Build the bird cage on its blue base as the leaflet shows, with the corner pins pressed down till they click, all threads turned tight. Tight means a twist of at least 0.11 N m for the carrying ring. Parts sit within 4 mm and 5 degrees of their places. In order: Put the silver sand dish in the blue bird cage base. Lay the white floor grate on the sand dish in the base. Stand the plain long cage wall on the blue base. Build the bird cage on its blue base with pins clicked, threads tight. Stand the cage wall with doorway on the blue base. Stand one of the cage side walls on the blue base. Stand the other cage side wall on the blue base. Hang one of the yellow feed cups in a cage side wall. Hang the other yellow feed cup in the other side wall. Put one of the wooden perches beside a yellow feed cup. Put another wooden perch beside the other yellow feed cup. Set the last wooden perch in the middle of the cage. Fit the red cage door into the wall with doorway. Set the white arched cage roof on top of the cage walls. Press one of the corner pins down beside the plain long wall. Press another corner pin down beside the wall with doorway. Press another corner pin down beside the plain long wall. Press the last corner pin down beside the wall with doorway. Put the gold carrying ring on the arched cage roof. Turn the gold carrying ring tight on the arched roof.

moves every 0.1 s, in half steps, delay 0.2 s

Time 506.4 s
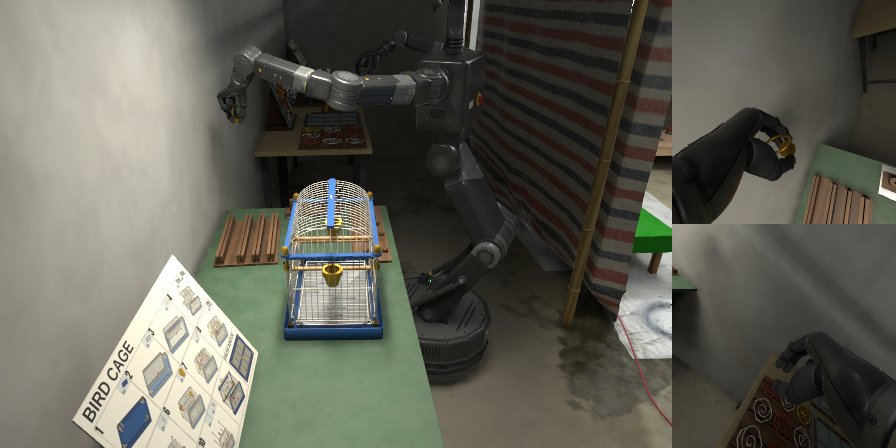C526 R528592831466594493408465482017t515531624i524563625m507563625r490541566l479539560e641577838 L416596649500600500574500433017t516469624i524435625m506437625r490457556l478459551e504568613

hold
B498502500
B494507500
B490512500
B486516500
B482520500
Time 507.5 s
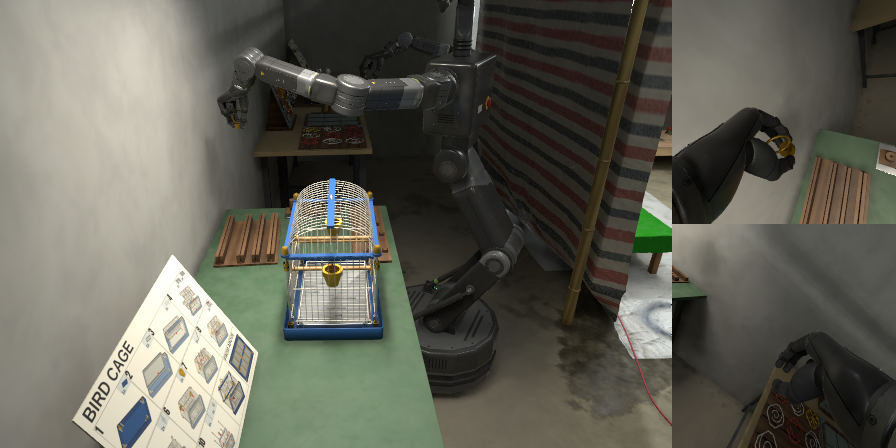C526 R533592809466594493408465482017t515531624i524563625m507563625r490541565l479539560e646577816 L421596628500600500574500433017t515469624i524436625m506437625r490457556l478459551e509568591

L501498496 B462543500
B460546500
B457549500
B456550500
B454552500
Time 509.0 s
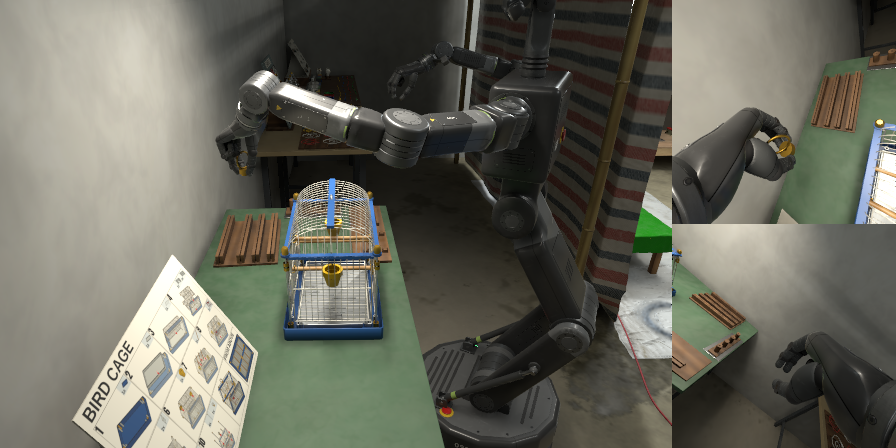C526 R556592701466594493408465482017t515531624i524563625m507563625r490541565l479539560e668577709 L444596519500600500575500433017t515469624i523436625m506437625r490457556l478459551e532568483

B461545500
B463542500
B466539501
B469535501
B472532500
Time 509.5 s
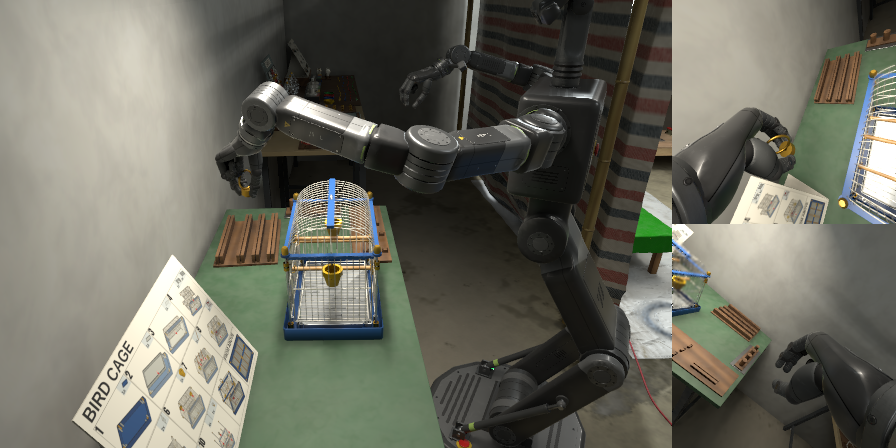C526 R563592670466594493408465482017t515531624i524563625m507563625r490541565l479539560e675577678 L451596487500600500575500434017t515469624i523436625m506437625r490457556l478459551e539568452

B476527500
B480523500
B484518500
B488514500
B492509500
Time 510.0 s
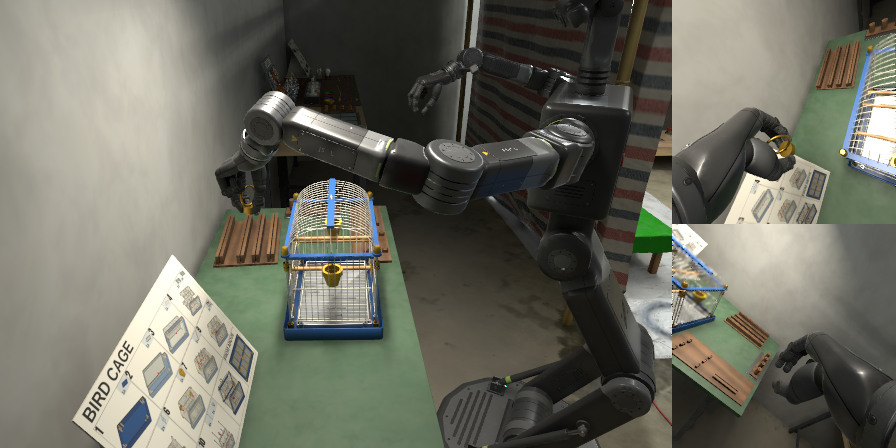C526 R567592651466594493408465482017t515531624i524563625m507563625r490541565l479539560e679577659 L455596469500600500575500434017t515469624i523436625m506437625r490457556l478459551e544568433

Lt500480493 B496505500
hold
hold
hold
hold
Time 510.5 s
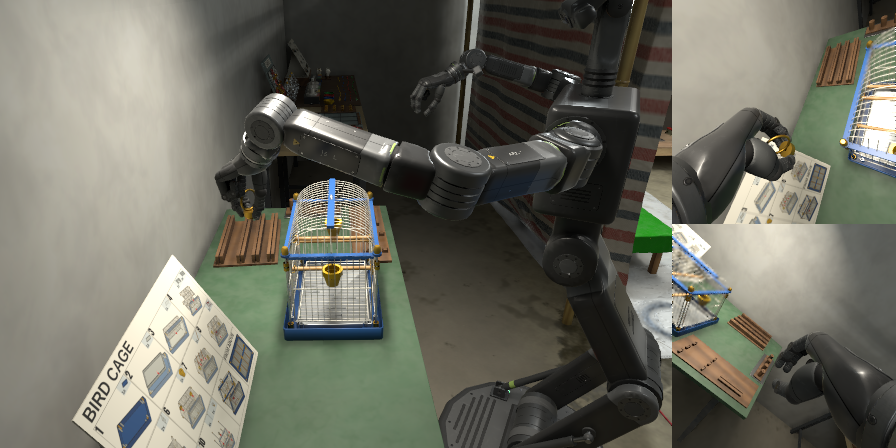C526 R567592648466594493408465482017t515531624i524563625m507563625r490541565l479539560e680577656 L456596466500600500575500434018t515469624i523436625m505437625r490457556l478459551e544568430

hold
L507496503500498500500
L528496532500488500500
L550496564501478503500
L564496585501472503500
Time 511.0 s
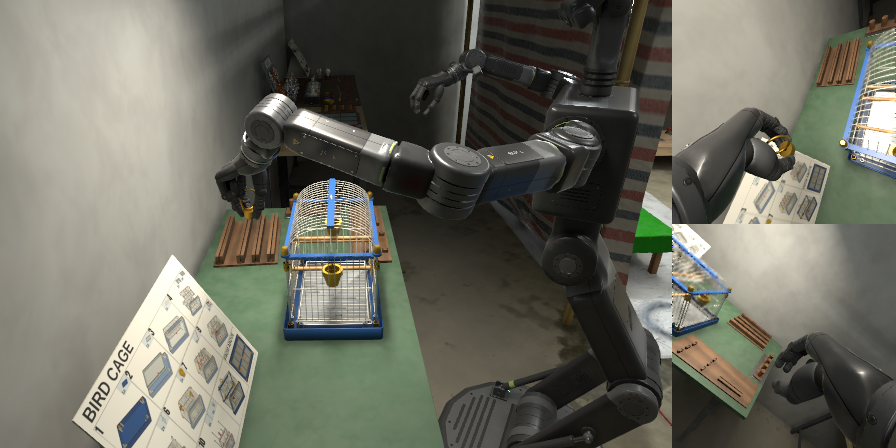C526 R567592648466594493408465482017t515531624i524563625m507563625r490541565l479539560e680577656 L456596466500600500576500435018t515469624i523436625m505437625r490457556l478459551e544568430

L567496586501470503500
L567498586501470503500
L567498586501470503500
L566498585502470501500e491490512
L566498585502470501500e482484523
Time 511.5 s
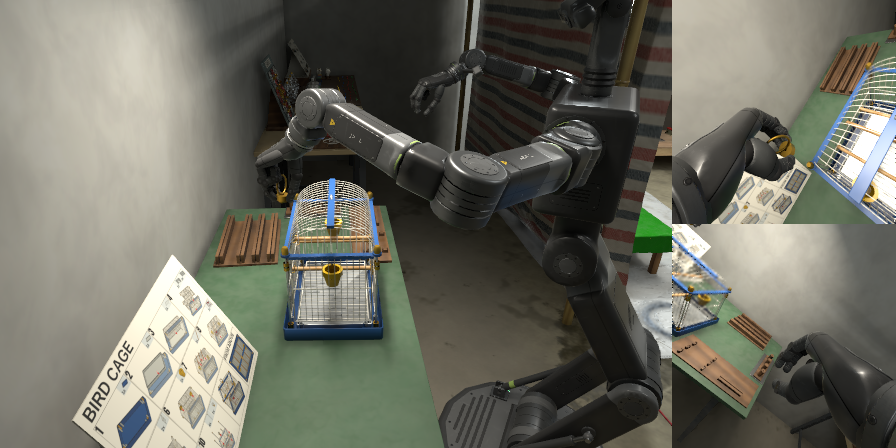C526 R567592648466594493408465482017t515531624i524563625m507563625r490541566l479539560e680577656 L473596489498600500590502457018t515469624i523436625m505437625r490457556l478459551e549569424

L565498587502470501500e478480530
L565498587502470501500e471480540
L564498585502470501500e465482553
L561504580501472503500e462488558
L544528558502480501500e473498543
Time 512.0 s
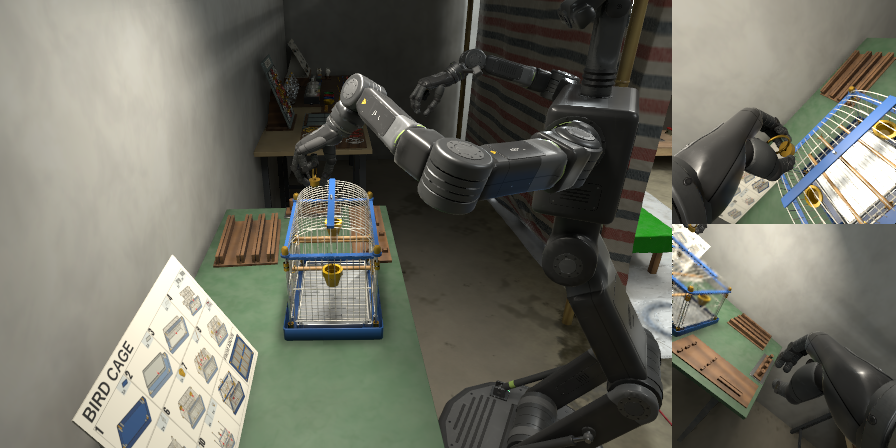C526 R567592648466594493408465482017t515531624i524563625m507563625r490541566l479539560e680578656 L489596510496600501598504481017t515469624i523436625m505437625r490457556l478459551e543565432

L526550532500490500500e484510524
L510542508e495508509
L504518500e499502504
hold
hold
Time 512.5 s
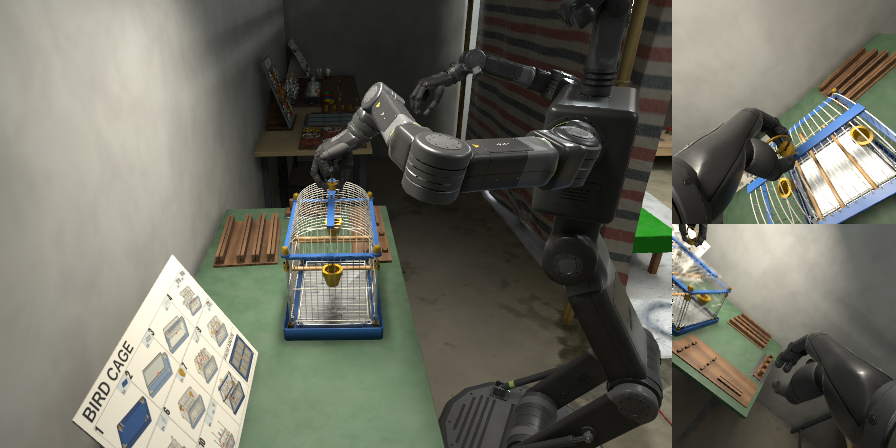C526 R567592648466594493408465482017t515531624i524563625m507563625r490541565l479539560e680577656 L495604518495600500599505490017t515469624i523436625m505437625r490457556l478459551e539566438

hold
hold
L501496498502498501500
hold
L501498498t500481493
hold
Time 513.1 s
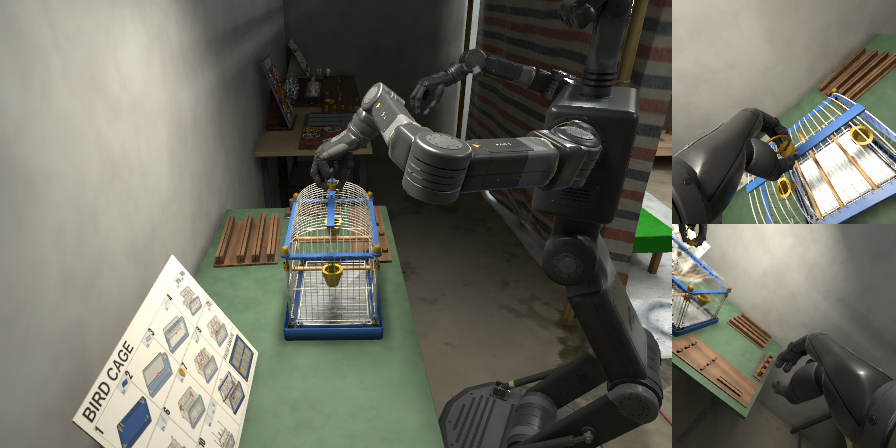C526 R567592648466594493408465482017t515531624i524563625m507563625r490541565l479539560e680577656 L495604518495600501599505491017t515469624i523436625m505437625r490457556l478459551e539566438

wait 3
L501498498
hold
hold
L499508497498502499500
L496514499
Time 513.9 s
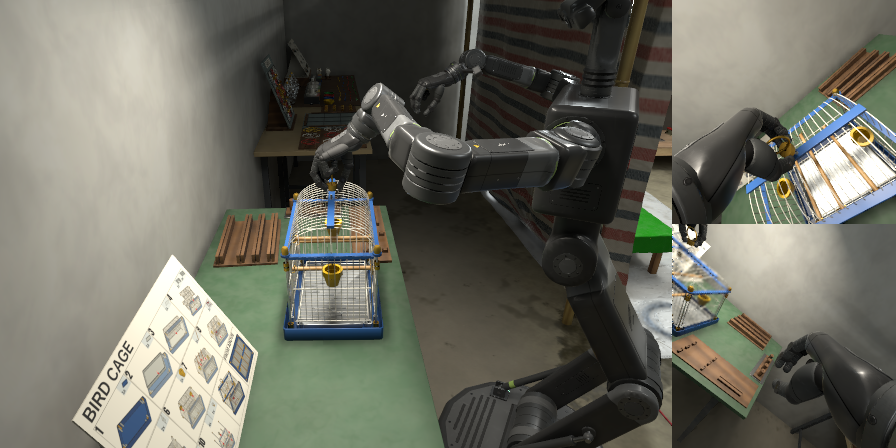C526 R567592648466594493408465482017t515531624i524563625m507563625r490541565l479539560e680577656 L495604518495600501599505491018t514469624i523436625m505437625r490457556l478459551e539566438

L498512499
hold
hold
hold
hold
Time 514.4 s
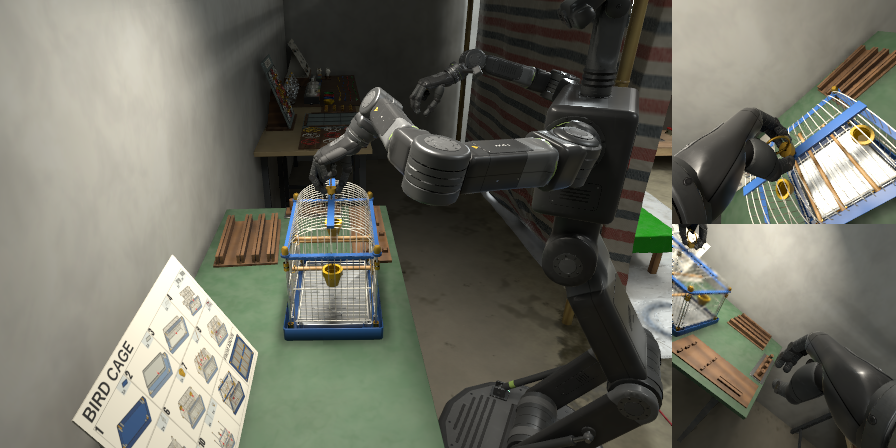C526 R567592648466594493408465482017t515531624i524563625m507563625r490541565l479539560e680577656 L495606519496600500599504490018t514469624i523436625m505437625r490457556l478459551e539567438

L501502498
L501504498502500501500
L501506498
L503506499
hold
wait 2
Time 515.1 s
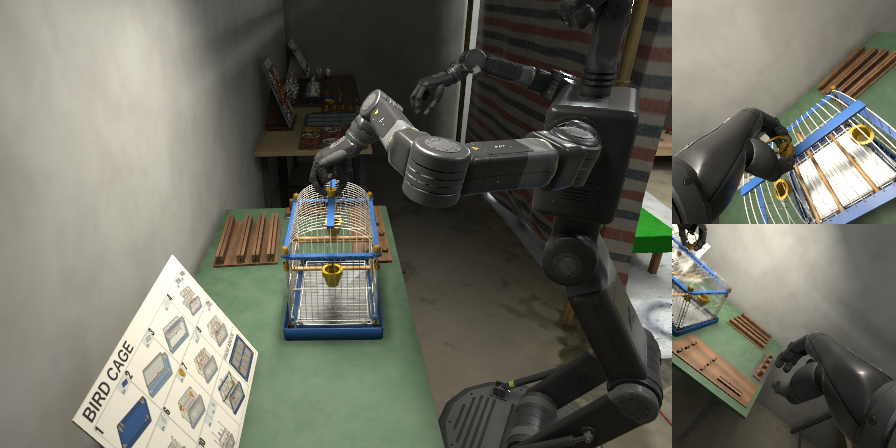C526 R567592648466594493408465482017t515531624i524563625m507563625r490541566l479539560e680577656 L495608519495600501599505490018t514469624i523436625m505437625r490457556l478459551e539567438

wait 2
L501504498
L501508498
L501508498
Lt502480494m501510495
hold
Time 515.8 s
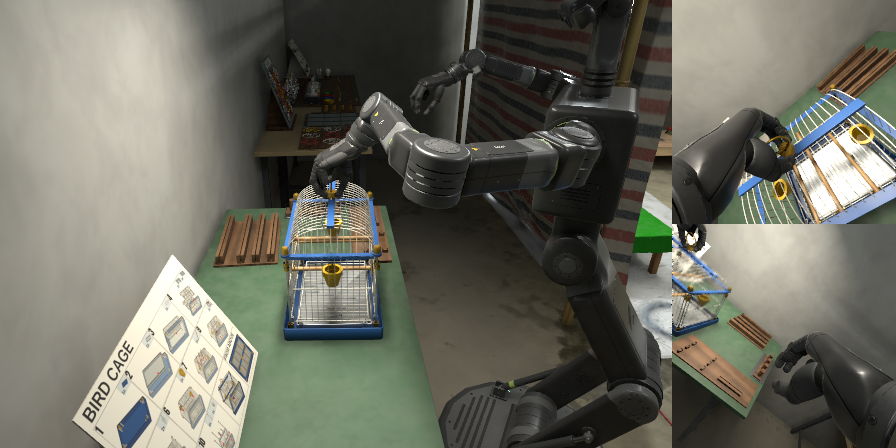C526 R567592648466594493408465482017t515531624i524563625m507563625r490541566l479539560e680577656 L495609519495600501599505490018t514469624i523436625m505437625r490457556l478459551e539568438

hold
L503500499500538500500
L503502499500576500500
L501502496500598500500
L501500496502600501500
L501502496502598501500
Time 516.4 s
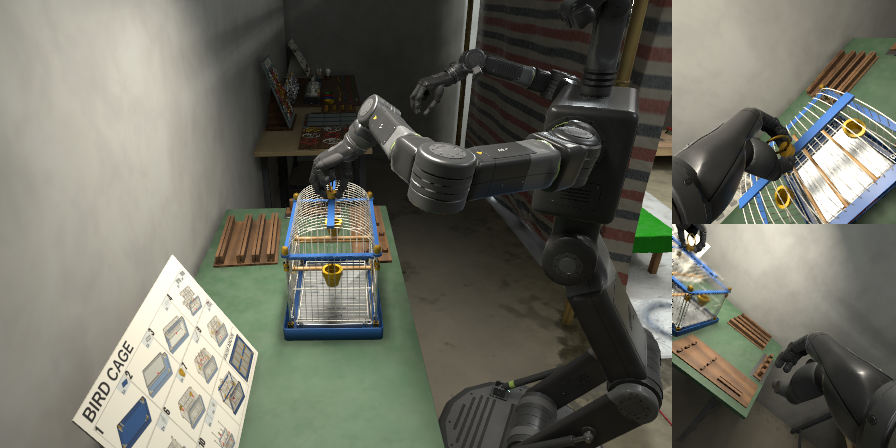C526 R567592648466594493408465482017t515531624i524563625m507563625r490541565l479539560e680577656 L494609519496600502591504460018t514469624i523436625m507437625r490457556l478459551e543570431

L501502496502596501500e508506490
L501502498502594501500
L501500498502596501500
L499500497500598500500
L499500497500598500500
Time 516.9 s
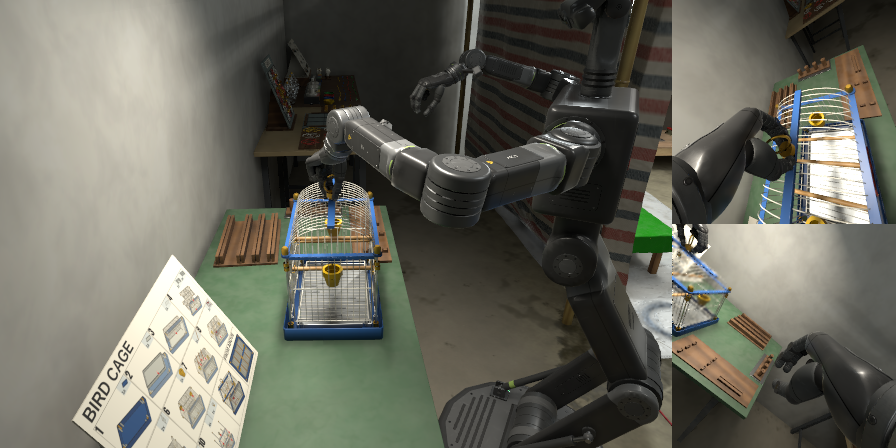C526 R567592648466594493408465482017t515531624i524563625m507563625r490541566l479539560e680578656 L494609518499600504533504406018t515469624i523436625m507437624r490457556l478459551e544572430

L499500497500600500500
L500500500502600501500e453502587
L500500500500600500500
L500500500500598500500
L500500500501570498500
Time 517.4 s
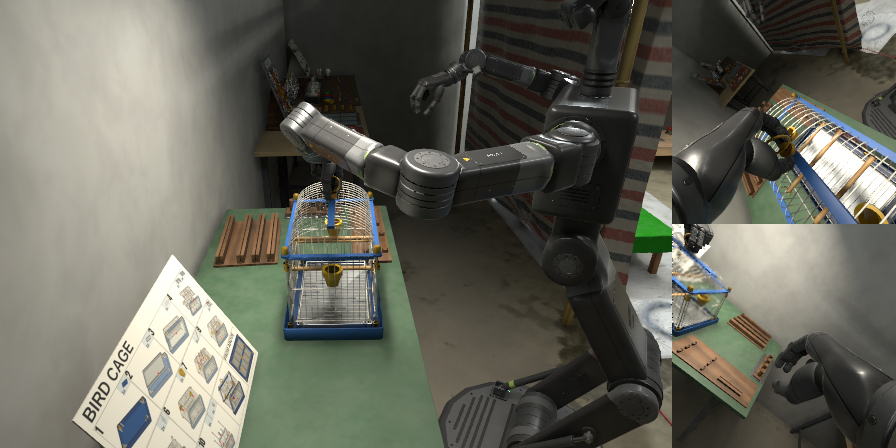C526 R567592648466594493408465482017t515531624i524563625m507563625r490541566l479539560e680577656 L494609518502600504453505412018t515470624i523436625m507437624r490457556l478459551e534574449

hold
L501500496498508499500
hold
hold
Lt502481494i499510497m499508497
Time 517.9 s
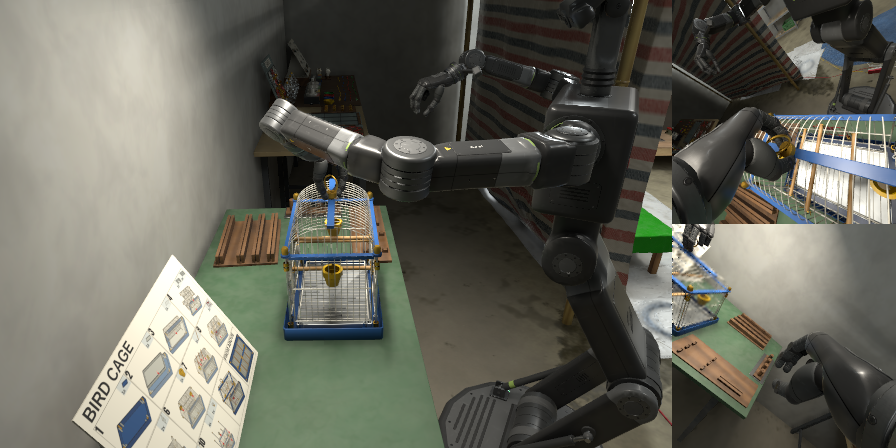C526 R567592649466594493408465482017t515531624i524563625m507563625r490541565l479539560e680577656 L494609518504600503422505437018t515470624i523436625m507437624r490457556l478459551e531573460

Lt501491498i500505499m499504499
Lt500501500i500499500m501500500
Lm501499500
Lt500502500i499498500m501498500
Lt500502500i500498500m500498500
Lt500504500i500496500m500496500
Lt500510500i500490500m499490500r500502504l500500503
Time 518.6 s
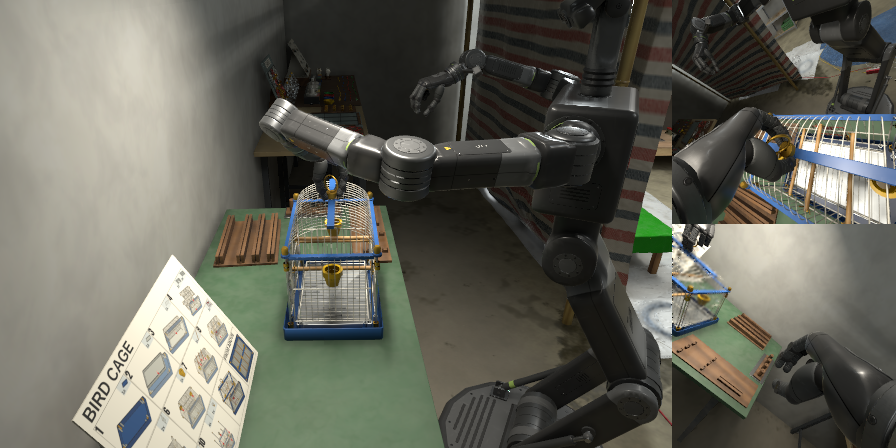C526 R567592649466594493408465482017t515531624i524563625m507563625r490541566l479539560e680577656 L494609518504600503422505437023t515472624i523434625m508435625r490457556l478459551e530574460

Lt500513500i500488500m499487500l500501503
Lt500510500i501491500r500502507l501502506
Lr500500504l500501504
Lr500500504l500500503
L503496499r500500502l500500502
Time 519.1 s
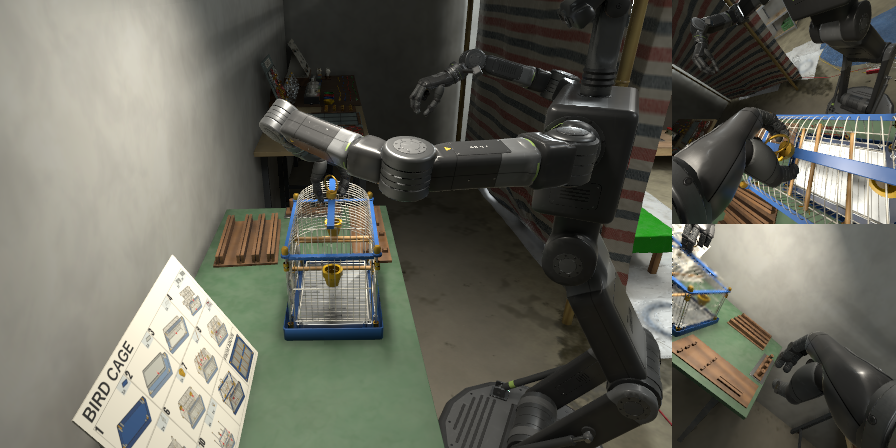C526 R567592648466594493408465482017t515531624i524563625m507563625r490541565l479539560e680577656 L494610518504600503422505437049t515485624i523421625m507421625r490459561l479460556e531574460

L503472499r500500502e501480503
L503438499r500500502
L503424499502492501500l501500501
L503438499504480500500r500501501
L501460496507466498500r500501501
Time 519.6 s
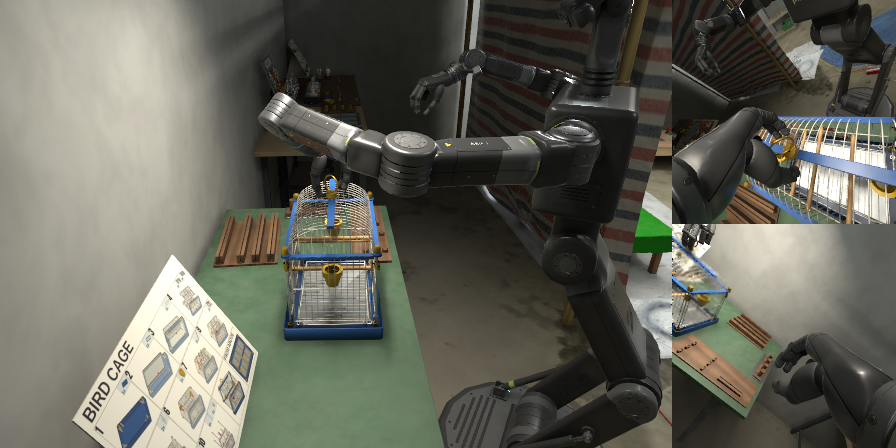C526 R567592648466594493408465482017t515531624i524563625m507563625r490541566l479539560e680577656 L494602518504600503423505437050t515486624i524421625m507420625r490459565l478461558e531569460

L502476494510454497500
L502482494511438498500
L502484494514422497500e541508400
L504484495517414496500
L504484495519410495500
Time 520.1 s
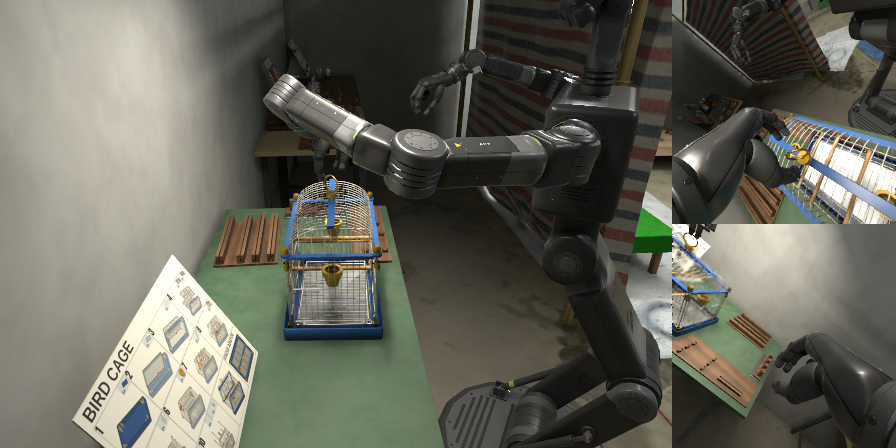C526 R567592648466594493408465482017t515531624i524563625m507563625r490541565l479539560e680577656 L494594518503599511452511413050t515486624i524421625m507420625r490460566l479461559e536569445

L505486498519412496500
L505486498519410496500
L505488498518414498500
L505488498516418498500
L506490500517422496500
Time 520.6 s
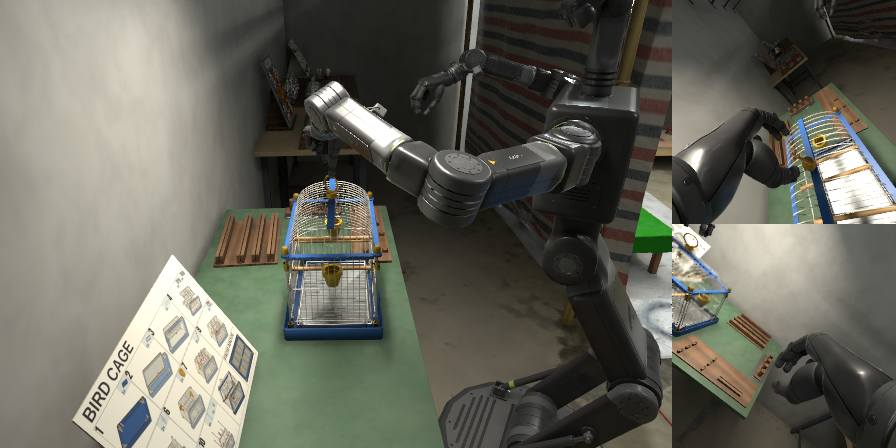C526 R567592648466594493408465482017t515531624i524563625m507563625r490541566l479539560e680577656 L494591518493597524525525406050t515486624i524421625m507420625r490460566l479461559e549571424

L506488502517422496500
L504490501514428497500e503492499
L500490500509454499500e500490500
L500494500504480500500
hold
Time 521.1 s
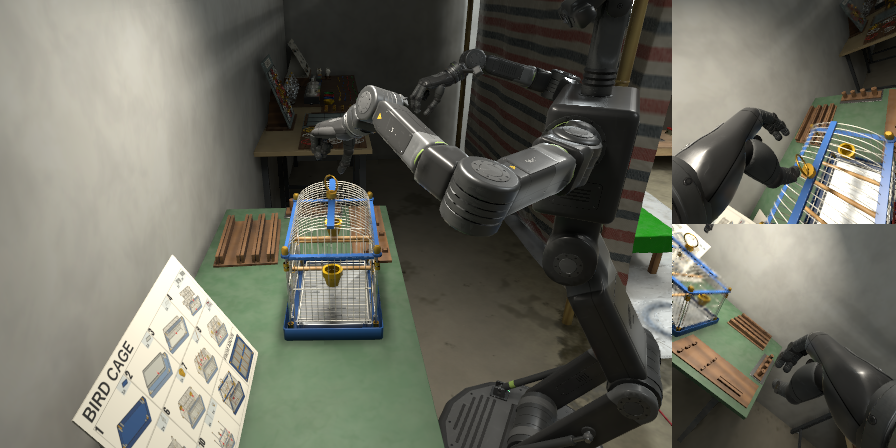C526 R567592648466594493408465482017t515531624i524563625m507563625r490541566l479539560e680577656 L495589518479594526576533443050t515486624i524421625m507420625r490460566l479461559e552570420

L500500500
hold
hold
hold
Lt501499500i500499500
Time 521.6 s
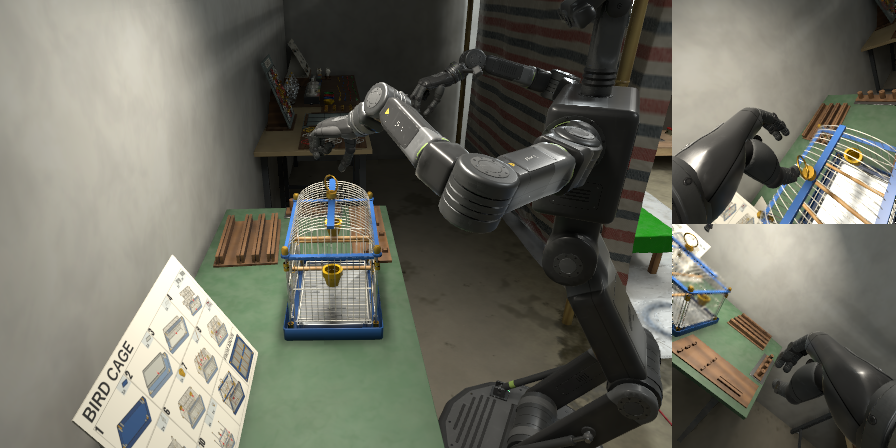C526 R567592648466594493408465482017t515531624i524563625m507563625r490541565l479539560e680577656 L494588518478594526578533447050t515486624i524421625m507420625r490460566l479461559e552570421

Lt518491500i501488500m500494502r500500502
Lt544469492i502468495m500475502r499499521l500502507
Lt552447476i502447480m499452495r495469550l496492531
Lt534433459i502451474m498438478r493416542l487456544
Lt498436455i501472480m498453476r493399508l479422521
Lt485459469i500489489l482429498
Lt494486487r500476487l491464487
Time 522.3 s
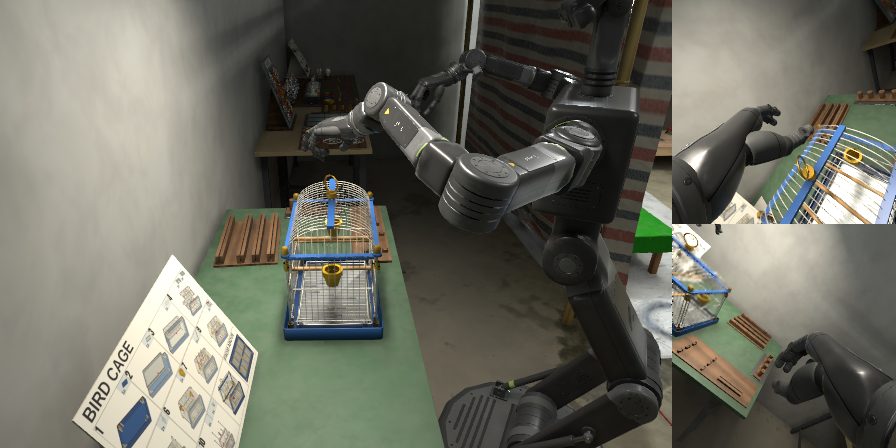C526 R567592648466594493408465482017t515531624i524563625m507563625r490541565l479539560e680577656 L494588518478594526578533447048t573425595i527364605m505362615r484407621l470439601e552570421

Lt498501502i496510510m499509507r500496497l500492494
Lt498517512i490542527m499549522r501521513l503509506
Lt485530514i490573528m500593504r504572512l509544512
Lt473541507i495579513m502593465r507595478l516572489
Lt469540496i500551501m502556453r506572451l515563466
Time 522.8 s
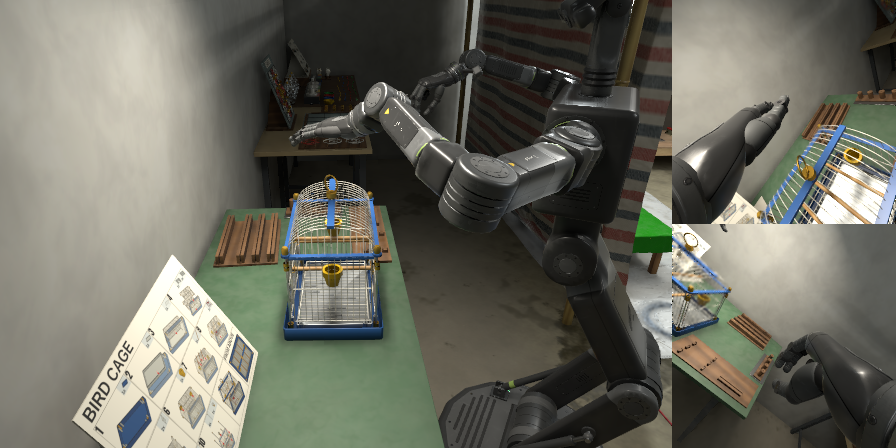C526 R567592648466594493408465482017t515531624i524563625m507563625r490541565l479539560e680577656 L494588518478594526578533447020t560403580i522372612m504364616r483364606l459386593e552570421

Lt476529493m502517468r504530455l515531461
Lt488514495i500504499l506505476
Lt494506496i500502499m500501494r500501494l501501490
L504504501t497502497i500503499r500500496
L515530512t497501498m500500497l500500498
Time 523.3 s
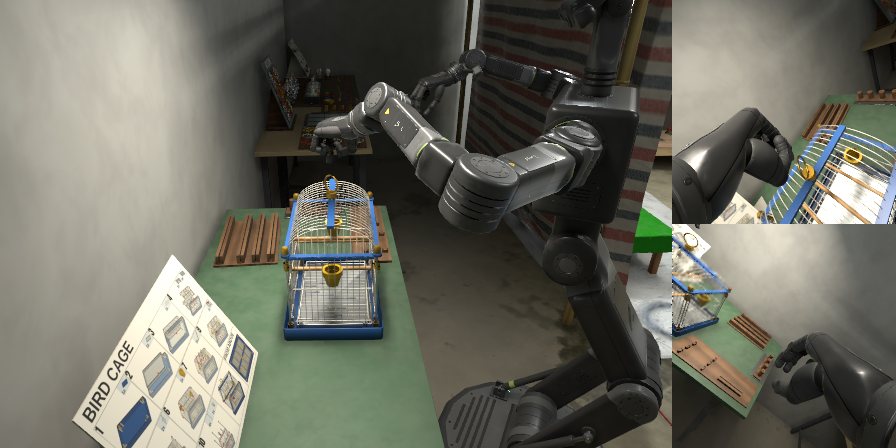C526 R567592648466594493408465482017t515531624i524563625m507563625r490541566l479539560e680577656 L494588518478594526578533447000t525454584i517449625m506456579r490460570l477461565e552570421

L524556520
L519564516t499500499
L511554504
L508532484
L510512468
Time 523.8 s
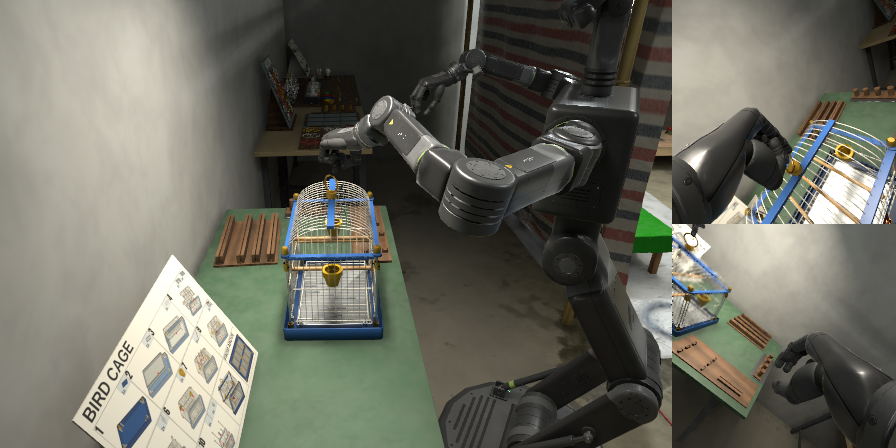C526 R567592648466594493408465482017t515531624i524563625m507563625r490541565l479539560e680577656 L498599521478594526578533447000t521456580i517452625m506457574r490460566l477461560e552572421

L499500459
L487498463
L471498476i500501500
L459498489
L460498510i500499500
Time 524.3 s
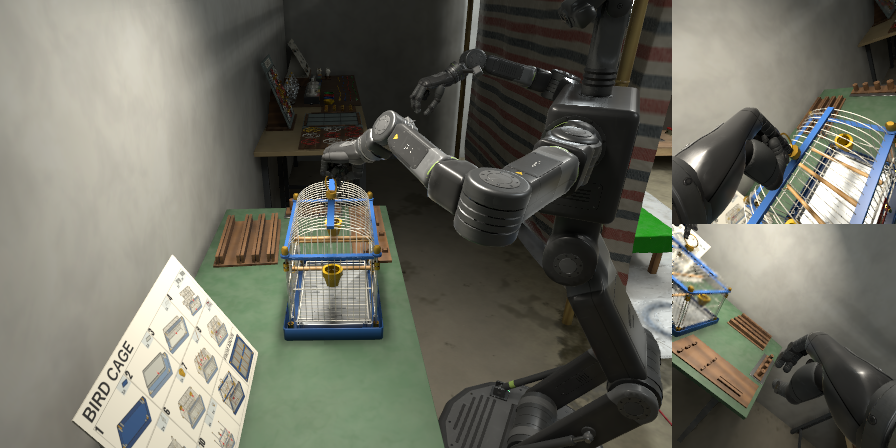C526 R568592648466594493408465482017t515531624i524563625m507563625r490541566l479539560e680577656 L497601514478594527578533447000t521456580i517453624m506457574r490460566l477461560e557574416

L467498524
L486500537i500498501
L504500540
L522498537i499497501
L536498524i499496501
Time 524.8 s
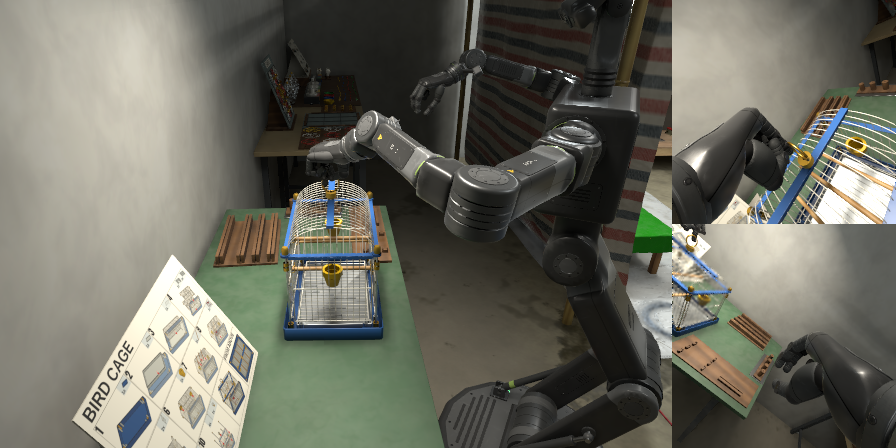C526 R567592648466594493408465482017t515531624i524563625m507563625r490541566l479539560e680577656 L490601518478594527578533447000t521456580i518455624m506457574r490460566l477461560e551573421

L547500512
L543500489i499497501
L529498468i499497501
L514498458
L492498458i500501500
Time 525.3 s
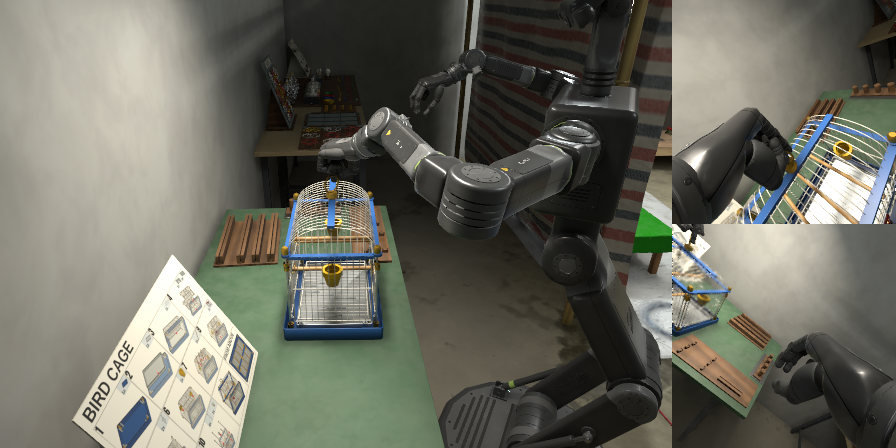C526 R567592649466594493408465482017t515531624i524563625m507563625r490541565l479539560e680577656 L497602521478594526578533447000t521456580i517451625m506457574r490460566l477461560e552573420

L475500465
L462500481i500502499
L458500499i500501500
L464498520e476490523
L476500534
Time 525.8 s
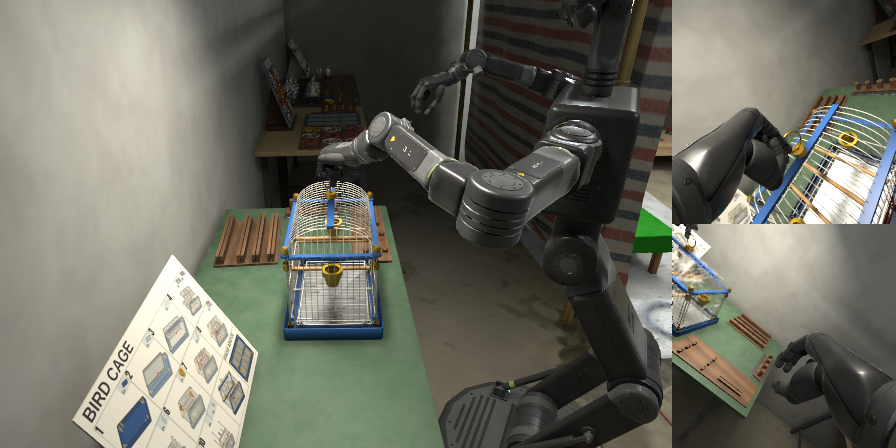C526 R568592648466594493408465482017t515531624i524563625m507563625r490541565l479539560e680577656 L494601513478594526578533447000t521456580i517453624m506457574r490460566l477461560e556574417

L495498541i500498501
L513500539i500499500
L530498529i500499500
L543500517
L543500495i499498501
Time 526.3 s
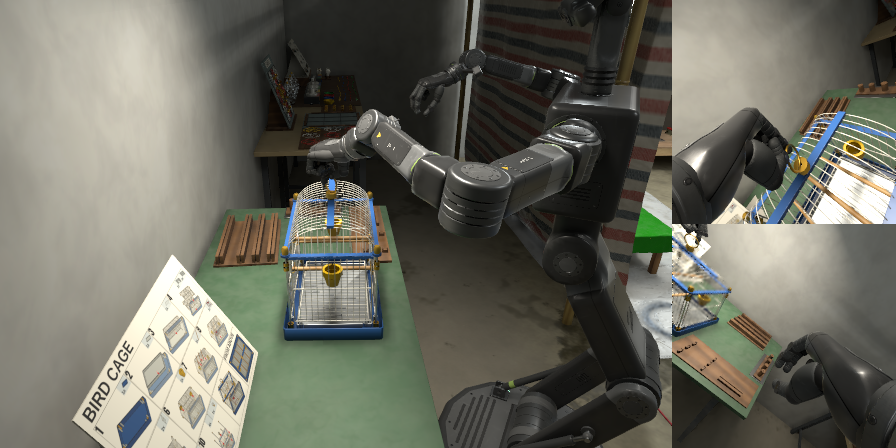C526 R567592648466594493408465482017t515531624i524563625m507563625r490541566l479539560e680577656 L491601520478594526578533447000t521456580i517452624m506457574r490460566l477461560e550572422

L537498476i499497501
L521498463
L502498456
L483498461i500502500
L468498473
